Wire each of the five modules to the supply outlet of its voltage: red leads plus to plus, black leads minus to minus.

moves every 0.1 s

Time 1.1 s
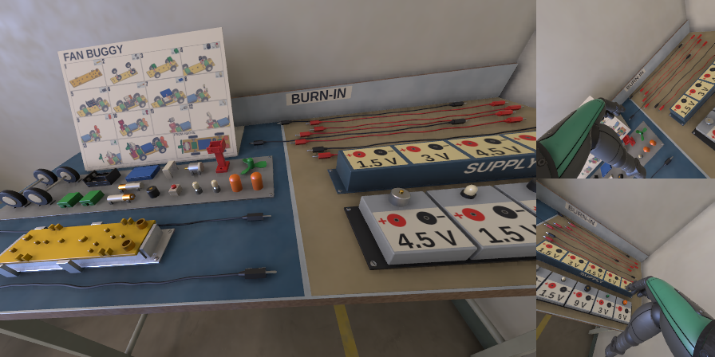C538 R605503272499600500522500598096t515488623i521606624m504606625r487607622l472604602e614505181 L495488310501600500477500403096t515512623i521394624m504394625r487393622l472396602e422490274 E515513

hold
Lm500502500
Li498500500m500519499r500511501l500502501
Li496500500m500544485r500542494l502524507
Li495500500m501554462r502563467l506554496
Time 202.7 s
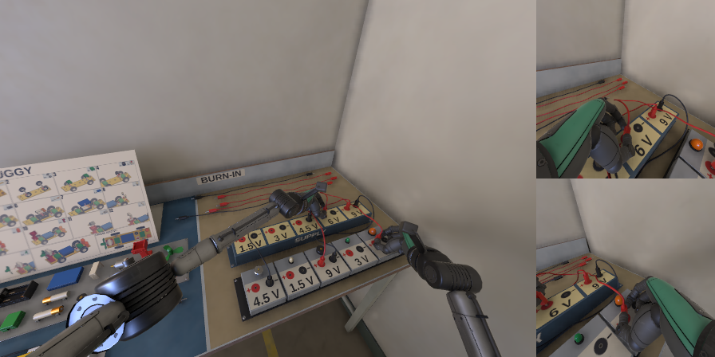C536 R582629342458576550570492571001t519534607i519556608m507545563r490543555l478541551e575613218 L548624367568573498492504400001t518466607i518444609m506455563r490457556l478458551e451587285 E500531

R500509500500500499500t500517490i503485491 L500509500
R500508500t501519488i504483489 L500509500
R500510500t500521486i504481487 L499510500
R500511501500500500500t501523485i505480485 L500512500500500501500
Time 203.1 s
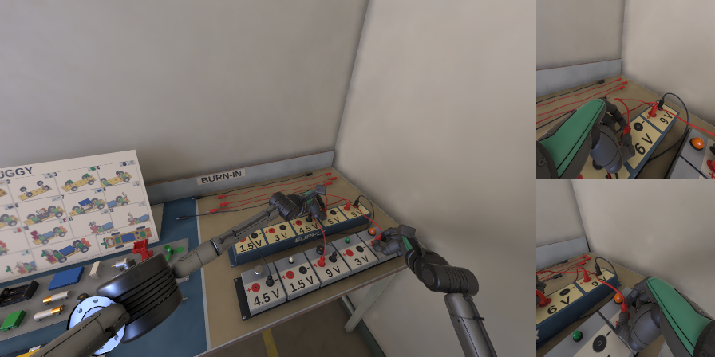C536 R582632343459576550570491571001t520534606i519556608m507545563r490543555l478541551e575614218 L548625367569573499492506400001t519466607i519444608m506455563r490457556l478458551e451588285 E500531

R500509501 L500513500
R500508501 L500513499500500501500
L500509499
L500508499500500500500
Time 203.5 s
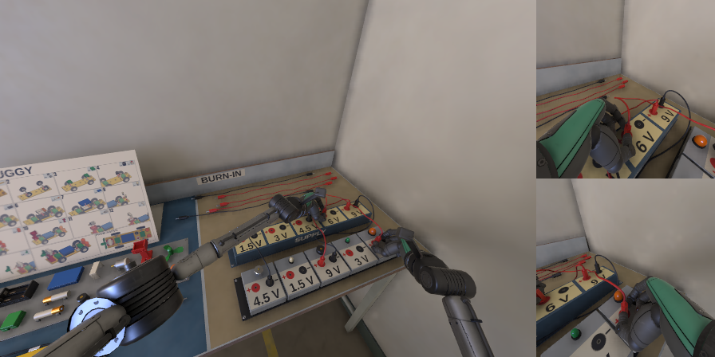C536 R582633342459576551570491571001t520534607i518557608m507545563r490543555l478541551e575614217 L548627367568573500492507401001t519466607i519444608m506455563r490457556l478458551e452589284 E500531

R500506501
hold
hold
L501506500499500502500t503473481i506525480
L501505500498500503500t503472480i506526479
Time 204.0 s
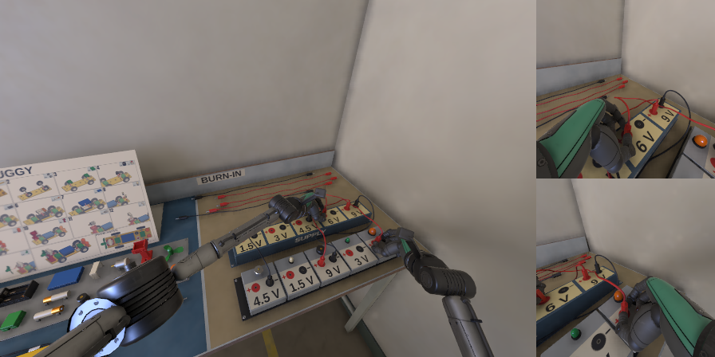C536 R582633342459576551570491571001t520534606i519557608m507545563r490543555l478541551e575614217 L548627367568573500492507401001t519466607i519444608m506455563r490457556l478458551e452588284 E500531

L501505500498500503500
L501507500t502472479
L501508500
L501509500
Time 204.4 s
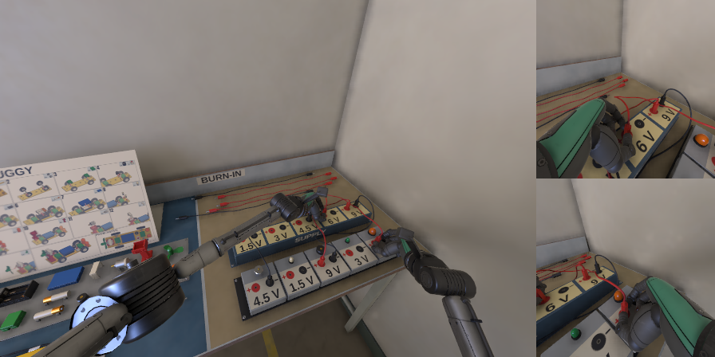C536 R582633342459576551570491571001t520534606i519557608m507545563r490543555l478541551e575614217 L548628367567575499492505400001t519465607i519443608m506455563r490457556l478458551e452588285 E500531

L500509500
L500510500
L500511500
Rt500522485i505479485 L500512500
hold
L500513500
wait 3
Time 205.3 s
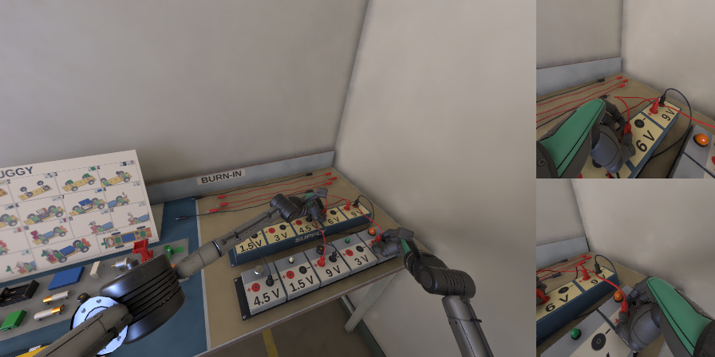C536 R582633343459576551570491571001t520534607i518557608m507545563r490543555l478541551e575614217 L548628367567574499492506401001t520465607i519443608m506455563r490457556l478458551e453588285 E500531

L500506500
L500500500
L501498500e497498502
Le498497502
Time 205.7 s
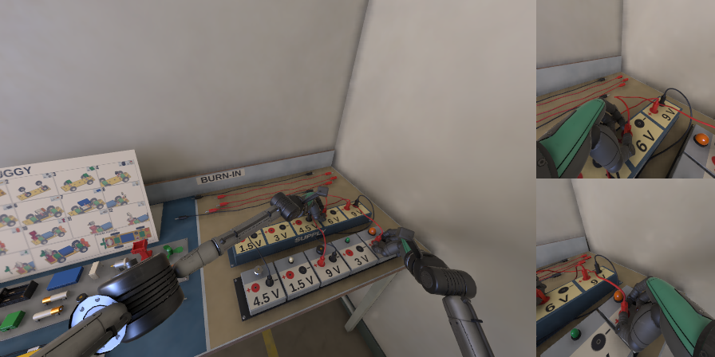C536 R582633342459576551570491571001t520534606i519556608m507545563r490543555l478541551e574613217 L547627366566575498492505400001t519465607i519443609m506455563r490457556l478458551e452588285 E500531

Rt499522485
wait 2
R500504501t499518489i504483489
R500502501t499506497i501494497 Lt503472478i507527478
R499500501t500499500i500501500
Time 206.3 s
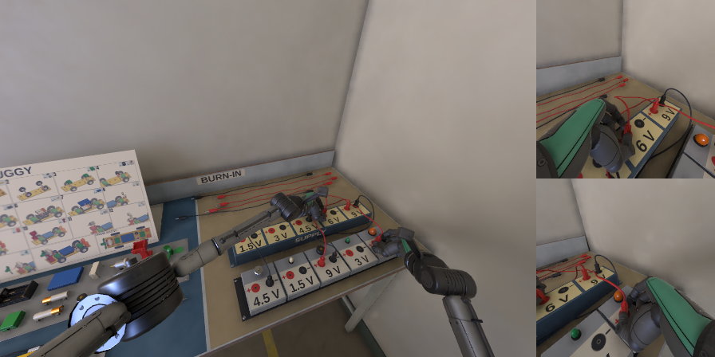C536 R582633342459576550570491571001t520534606i519556608m507545563r490543555l478541551e574614217 L548627366566575498492505400001t519465608i518443609m506455563r490457556l478458551e452587285 E500531

R499499500t500498500
R500499500t500498500i500502500
R500499500t500497500i499502500
R500498500t500495501i499507500m500500502r500499501l500499501
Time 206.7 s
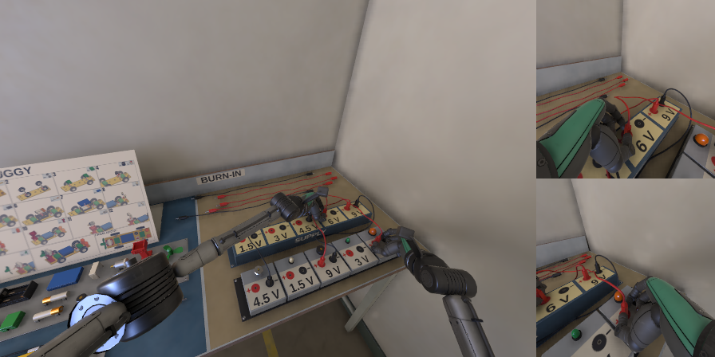C536 R582633342459576550570491571004t520532606i518558608m507545563r490543555l478541551e574614216 L548627366566575498492505400001t519465608i518443609m506455563r490457556l478458551e451587285 E500531

R500498500t499493500i499509500m500499506r500499502
Rt498496500m500498507r500498506l501498505
Rm500499507r500499504l501499504
Rm500500505r500499506
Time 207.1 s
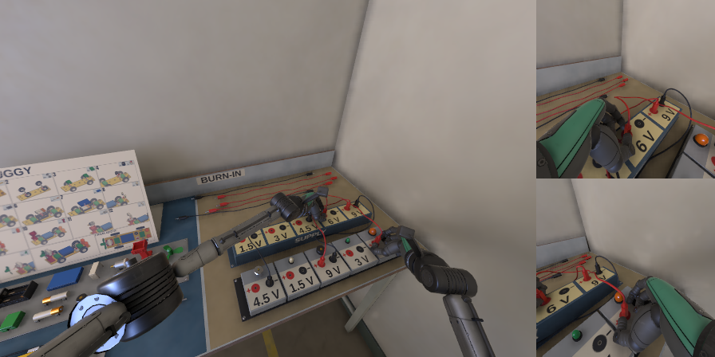C536 R582632342459576550570491571014t518526607i517567608m507543570r490541560l478539555e574614217 L548627366566575498492505400001t519465608i518443609m506455563r490457556l478458551e451587285 E500531

Rt499501500m500501504r500499505l501500504
hold
Rl501499502
R500497500t500503500i500497500r500500501l500500501
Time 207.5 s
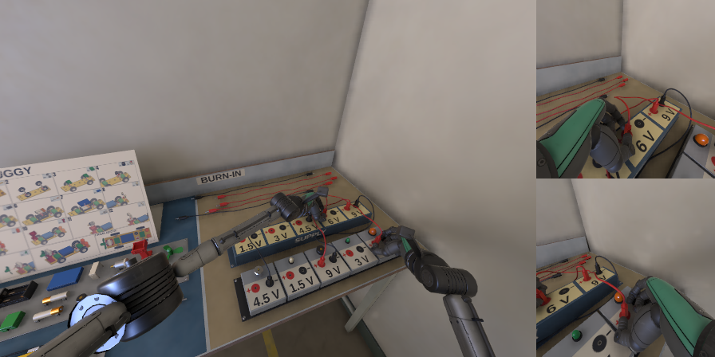C536 R582632342459576550570491571014t517526607i517568608m507544574r490540565l479539559e574614217 L548627366566575498492505400001t519465608i518443609m506455563r490457556l478458551e451587285 E500531

R500485499496500502500t500505500i500495500l500500501e510499507
R500474499492500505500i501495500
R500479499i501495500
R500491500497499502500i501495500
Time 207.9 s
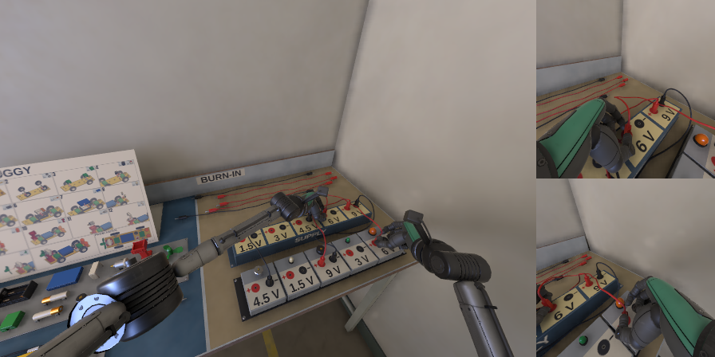C536 R582625342455577545570499571007t517531607i518562608m507544574r490540566l479539559e578613220 L548627366566575498492505400001t519465608i518443609m506455563r490457556l478458551e451587285 E500531

Rt500502500i500495500
R500500500500500500500t500503500i500495500
Rt500503500i500495500
Rt500504500i501495500
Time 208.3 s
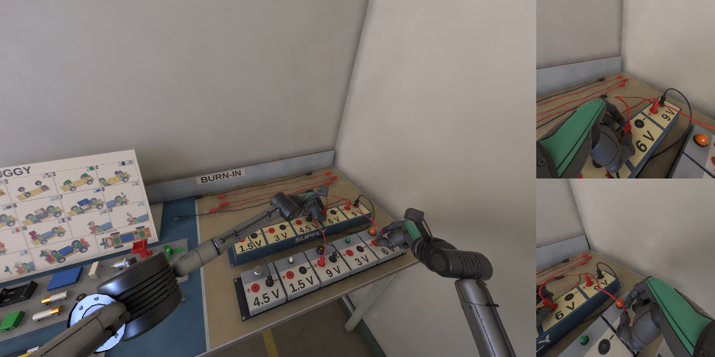C536 R582625342455578544570500571001t517534607i518556608m507544574r490540566l479539559e578613221 L548627366566575498492505400001t519465608i518443609m506455563r490457556l478458551e451587285 E500531

Ri501495500
Rt500503500i501495499
Rt500503499i500499499
Rt500502499
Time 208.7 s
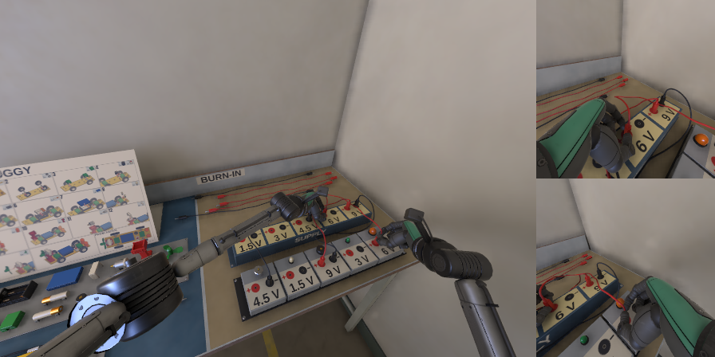C536 R582624342455578544570500571000t517537607i519552609m507544574r490540566l479539559e578613221 L548627366566575498492505400001t519465608i518443609m506455563r490457556l478458551e451587285 E500531

Rt501509495i502490494m500500499r500500499l500500499
R501501501t503518488i504482487m500500497r500500497l500500497
R501502501t503520486i505480485l501500497
R501503500t503521485i505481484m500500497r500500497
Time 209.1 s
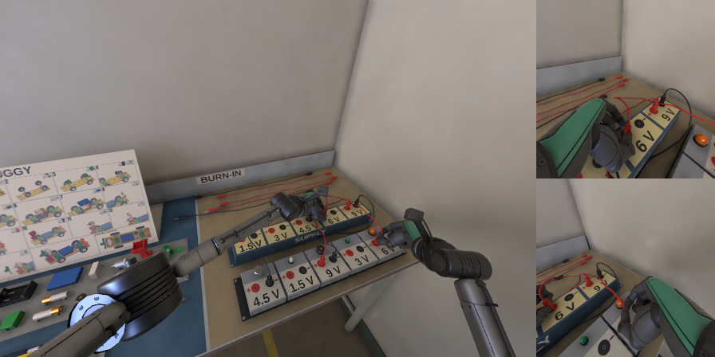C536 R582625342455578544570500571000t518538606i519550607m507544572r490540564l479539557e578613221 L548627366566575498492505400001t519465608i518443609m506455563r490457556l478458551e451587285 E500531

R500505500t503522485i505480484m500500497r500500497l501501498
R500507500t503522484i505480483m500500497r500500497l500500498
R500510499t503523484m500500497r500500497l500500498
R500512499t503523483i505479482m500500497r500500497l500500498
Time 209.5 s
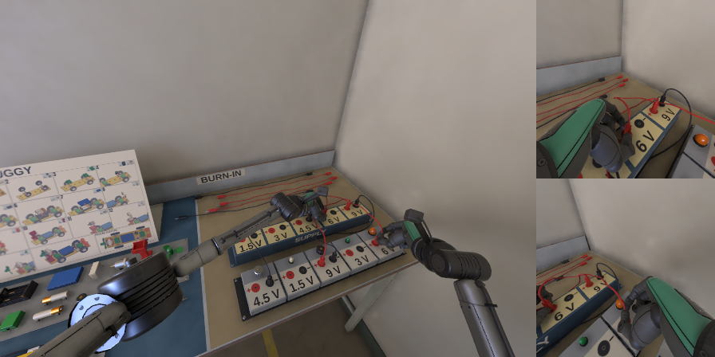C536 R582625342455577545570499571000t518538606i519550607m507544568r490540560l479539554e578613221 L548627366566575498492505400001t519465608i518443609m506455563r490457556l478458551e452587285 E500531

R500513499m500500497l500501498
R501511499t503524483m500500497r500501498l500501498
R501512499m500500497
R500512500m500501498r499501499l500501499
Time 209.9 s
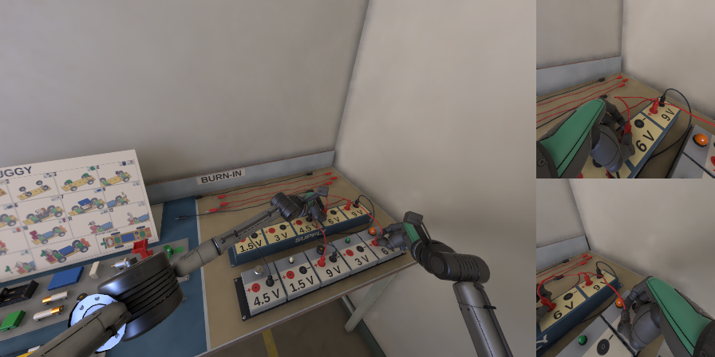C536 R582626342455577545570499571000t518538606i520550607m507544564r491541558l479540552e578613221 L548627366566575498492505400000t519464608i518443610m506455563r490457556l478458551e452587285 E500531

Rr499501499 Lt503472478i507528477
Rl500501499
Rr500501499
Rr500501499
Rr500501499
hold
R500509500t503519487i504483487m500500501r500500501l500500501
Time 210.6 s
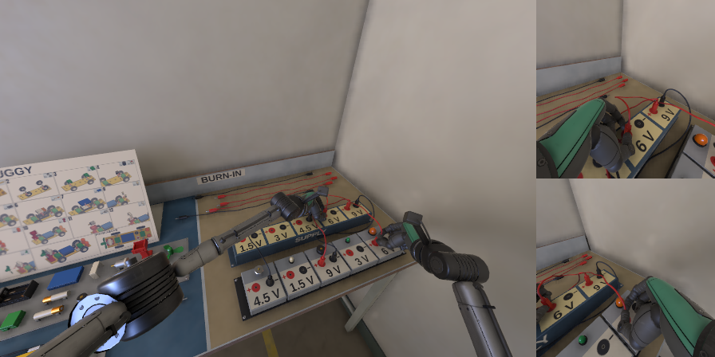C536 R582626342455577545570499571000t518538606i520550607m507545563r490543556l478542551e578613221 L548627367566575498492505400000t519464608i518443610m506455563r490457556l478458551e452587285 E500531

R500504500t501507496i501498496m499499505r500500503l501499503
R500501500t499492500i498513500m499498508r500498508l501498507
R501500500t499488502i497517501m500500506r500499505l500498505
R502498499t499486503i497517502m500500503
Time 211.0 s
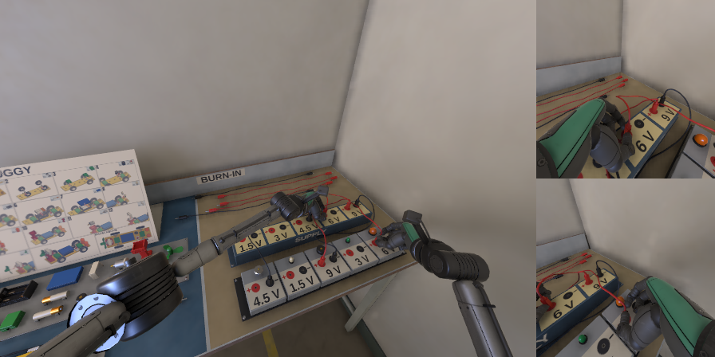C536 R582626342455578544570500571005t518532606i518561607m506544570r490541562l479539557e578613221 L548627366566575498492505400000t519464608i518443610m506455563r490457556l478458551e451587285 E500531

R502498498t500493501i499507501m500500502r500500502l500500502
R503498497t500499499i500501500m500500504
R504499497t500501499m500500503r500500502
R503499497r500500502l501500501
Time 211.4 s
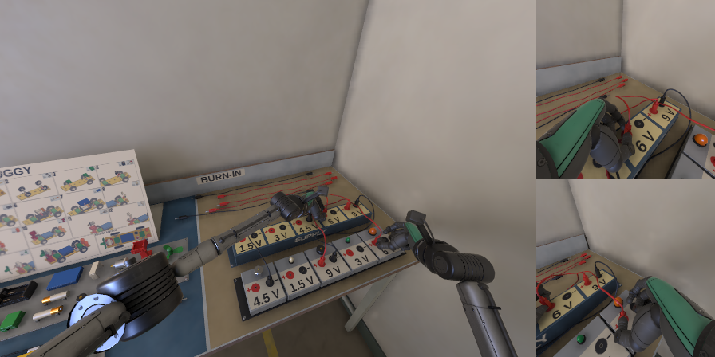C536 R583625341455578544570500571015t517526606i517568608m506544574r490541564l478539559e579613220 L548627366566575498492505400000t519464608i518443610m506455563r490457556l478458551e451587285 E500531

hold
Rr500499501
R501500500
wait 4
Lt503473479i507527477
R500501500t500504499i500496499m500500499r500500499 L501501500t501482487i504518486m500501503r500502502l501502502
Rt500501500i500498500m500500501r499500500 Lt499498496i501502495m500500507r500504505l502504504
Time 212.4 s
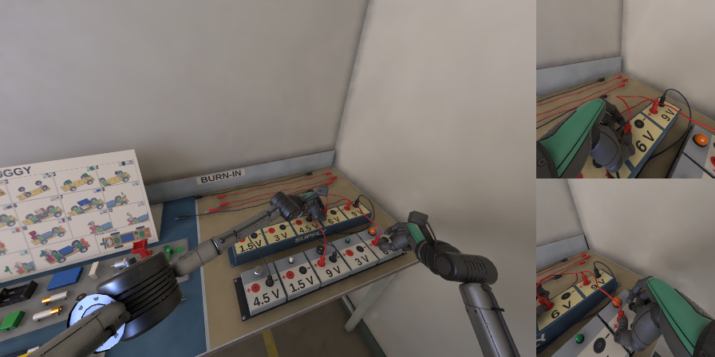C536 R583625340455578544570500571013t517527606i517567607m506544574r490540566l479539559e579613219 L548627366566575498492505400000t519464608i518443610m506456563r490457557l478458551e451587285 E500531

R500499499t500504499i500496499m500500499r500500499 L501499500t498507500i499492498m500501510r500502508l501502507
R503494497t500499501i500500501m500500501r500500501 L500493500t498509501i498490499r500501507
R505488495 L498487501t499509502i499491500m500500505
R506484494499499499500 L496483501500500501500t500503499i500497500l500500502
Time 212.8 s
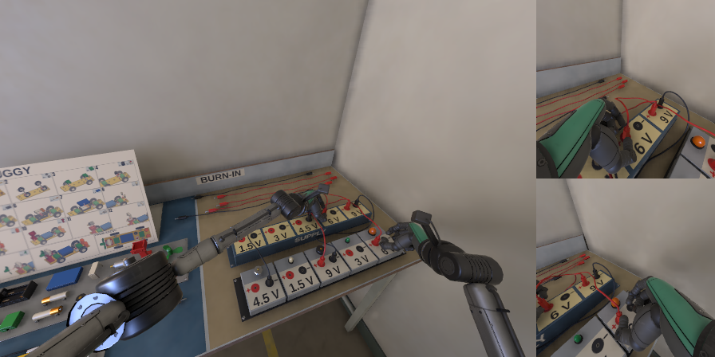C536 R584623339455578544570500571011t517528606i517565608m506543574r490540566l479539559e579612219 L548624366566575498492505400013t517473608i517434607m506457573r490460565l479461558e451587285 E500531

R506482495498497497500 L495479500500500503500t500499499r500500501
R506478498498495495500 L489474500499499506500
R503475501497494493500 L482471501499499509500
R498476510495492490500 L469474502499500511500
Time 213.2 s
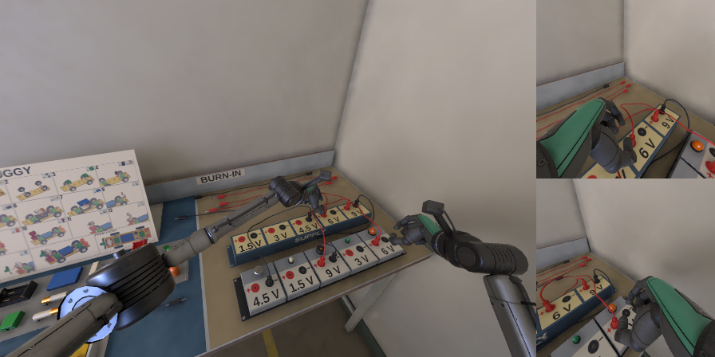C536 R587615338458582539566498575012t517528607i517566608m506543575r490540567l479539559e585610222 L543615366561580498493503400012t517472607i518433607m506456575r490460566l479461559e447584287 E500531

R492479519495490489500 L459478502499500512500e472484508
R488483525494490488500 L452483502498499513500
R486485527495490489500 L450485502498500513500
R486485528495491489500 L449487501498500512500
